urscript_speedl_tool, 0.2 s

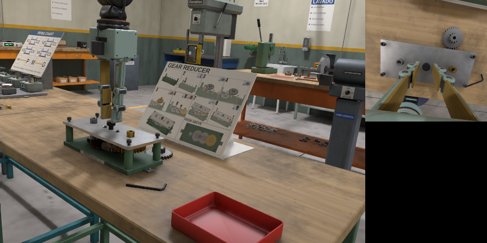R -197 225 954, -1 100 1, 75 1 -66, 39. Base. Camera 356, 2 24 97, 100 -7 0

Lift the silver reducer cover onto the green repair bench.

speedl(in_tool([0.000, 0.002, 0.057, 0.00, 0.00, 0.00]), a=5)
rq_move(198)
set_base([0.000, 0.000, 0.00])
